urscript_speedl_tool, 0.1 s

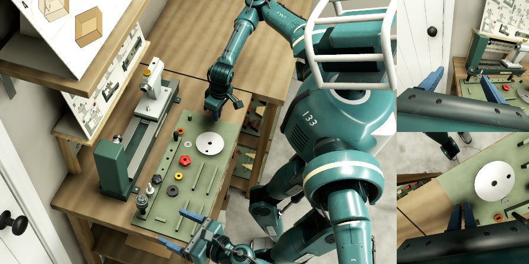R 110 1257 997, -1 100 0, -54 0 -84, 8. L -21 1127 520, -81 26 52, 54 1 84, 86. Base. Camera 1324, 3 80 59, 100 -4 0

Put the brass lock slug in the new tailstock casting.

speedl(in_tool([-0.124, 0.027, -0.192, -0.01, 0.00, -0.20]), a=5) # right
rq_move(255) # right
speedl(in_tool([0.000, 0.000, 0.000, 0.00, 0.00, 0.00]), a=5) # left
rq_move(56) # left
set_base([0.000, 0.000, 0.00])
